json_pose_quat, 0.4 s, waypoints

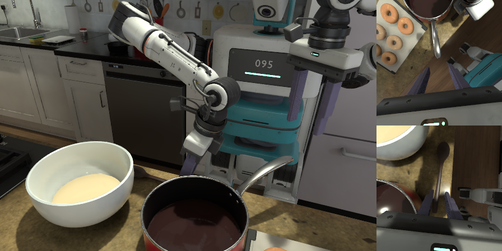R 420 -134 36, -2 -31 -95, -100 7 0, 34. L 349 121 213, 0 -1 -100, -64 -77 0, 60. Camera 930 56 496, -82 -30 -49, -34 94 1
{"right": {"position": [0.420, -0.134, 0.036], "rotation": [0.114, 0.674, -0.722, 0.108], "gripper": 0.034}, "left": {"position": [0.349, 0.121, 0.213], "rotation": [0.002, 0.940, -0.342, 0.002], "gripper": 0.060}}

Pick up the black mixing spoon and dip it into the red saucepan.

{"right": {"position": [0.425, -0.134, 0.015], "rotation": [0.113, 0.674, -0.722, 0.108]}, "left": {"rotation": [0.002, 0.940, -0.341, 0.002]}}
